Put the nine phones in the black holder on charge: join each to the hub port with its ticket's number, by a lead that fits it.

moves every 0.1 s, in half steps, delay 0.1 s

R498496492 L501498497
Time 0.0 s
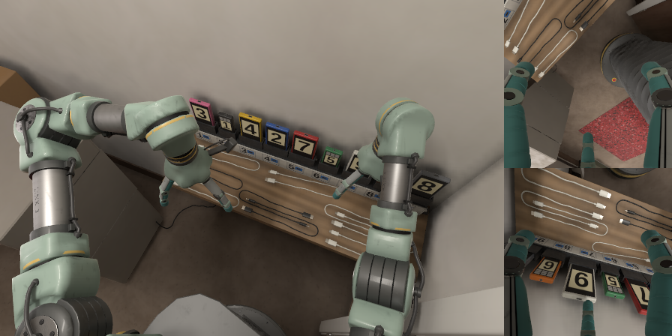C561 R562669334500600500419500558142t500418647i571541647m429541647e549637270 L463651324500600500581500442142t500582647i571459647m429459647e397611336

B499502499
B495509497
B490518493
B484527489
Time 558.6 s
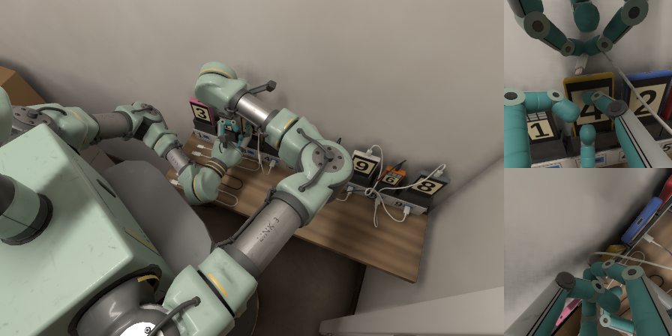C561 R490664393525584549471555421017t500528601i504511642m492507643e524620313 L487681388550500586578458455010t500500646i516490608m483490609e410672387

R499498498e471596496
Re465594497
Re459590498
hold
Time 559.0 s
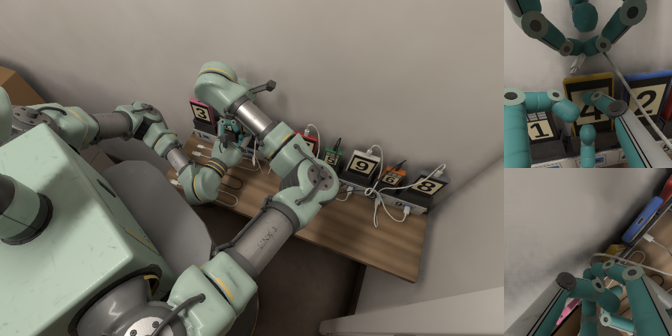C561 R490663393525584549471555421017t500528602i503512642m492507643e519635313 L487681388550500586578458455010t500500646i516490608m483490609e410672387

R501498497
hold
Lt500504503
hold
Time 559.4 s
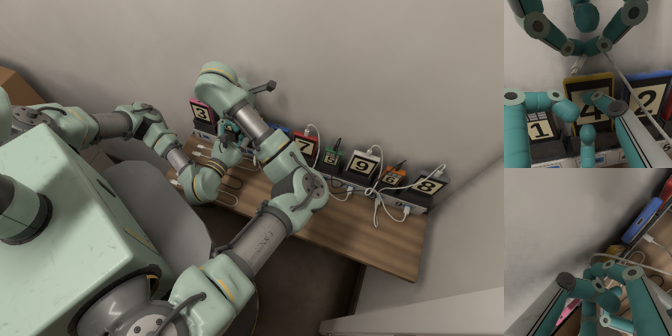C561 R490664393525584549471555421017t500528601i503512642m492507643e517639313 L487681388550500586578458455010t500500646i516490608m483490609e410672387

hold
R494488487e500502500 L499496498
R491478478 L496496491
R488470461499504503500 L491496478
R489470450497510508500 L484498463
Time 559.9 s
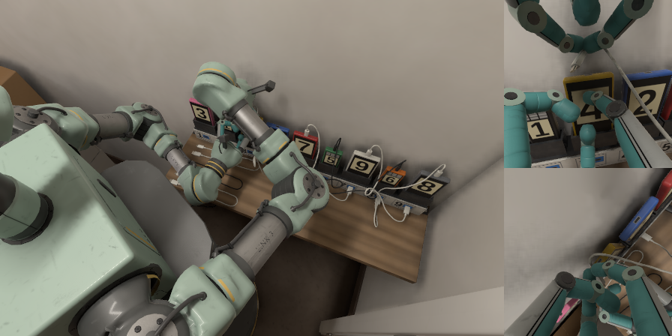C561 R489661391525584549470555422017t500528602i503512642m492507643e518638313 L486681387550500587579458455012t500503649i516490608m483490609e409673386

R494486445494518516500 L481500451496502500500t500499499e486530467
R501508446492526524500 L481504447491502500500t500497498e482534462
R508528452489532528500 L483510451480506501500t500497498e480528468
R515540457486534531500 L487516455470508501500
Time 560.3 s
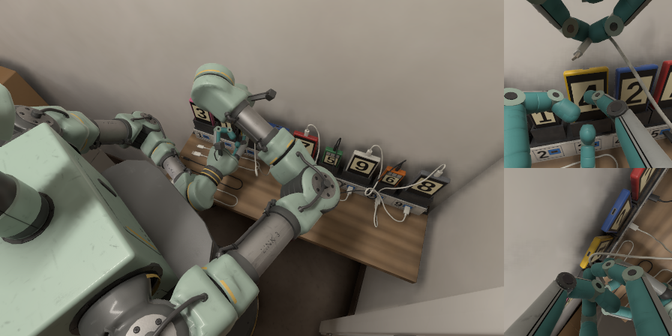C561 R489662382521588543455548424017t500528601i503512642m492507643e522635310 L483682379551504586578456456010t500501647i516490608m483490609e407678380

R516546459487536533500 L492522460461512501500
R518548460487536533500 L492526461454514502500
R517548461488538535500 L493528463452514501500
R518550460487538533500 L493528463452514501500
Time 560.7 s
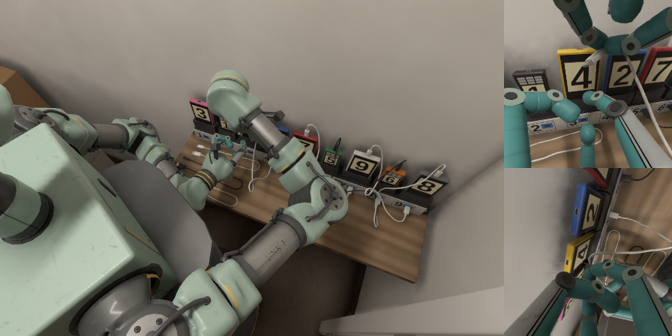C561 R492670376512594533433532433017t500528601i503512642m492507643e526638305 L482687373557525579576447462010t500500647i516490608m483490609e403680379

R518550460487538533500e514540460 L494528465452514501500
R518548460487536533500 L494528465452514501500
R518550460489536532500 L494528465450514502500
R516550459489536532500 L494530465451514504500
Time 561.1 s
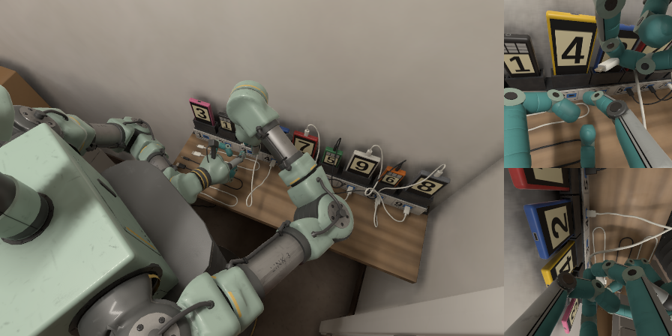C561 R494678370500597525416514447017t500528602i503512642m492507643e528644298 L482693367562545564573438472010t500500647i516490608m483490609e400680380

R518550458489538532500 L494530465453514503500
R518548458488536535500 L494530465452514501500
R518550460488536535500 L494530465452514501500
R518550460487536533500 L494528465450514502500
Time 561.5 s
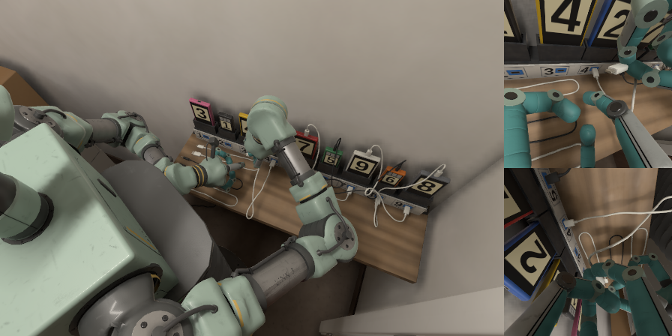C561 R497687363486597520407494465017t500528601i503512642m492507643e531650290 L481699361566560545572433484010t500500647i516490608m483490609e396676385

R518550460489538532500e500546445 L495528467450514502500
R518550460489538532500 L495530467453514503500
R518550458489538532500 L494530470454514502500
R518550458489536532500 L494528470456514501500
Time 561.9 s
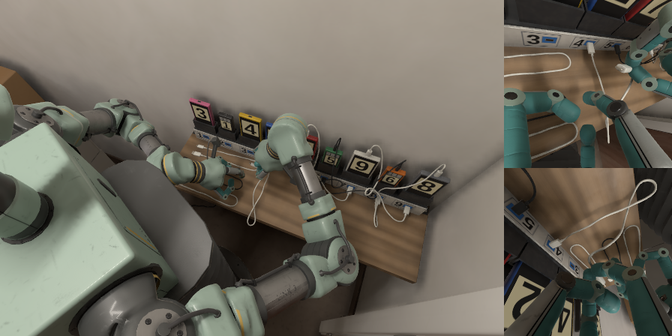C561 R500695357473595517404475486017t500528602i503512642m492507643e531658280 L481704356568570522573431497010t500500647i516490608m483490609e392670392

R518550458489536532500 L495522476465512501500
R518552458487536533500 L496514482474508501500
R518550458488536535500 L498506487485504501500
R518552458487536533500
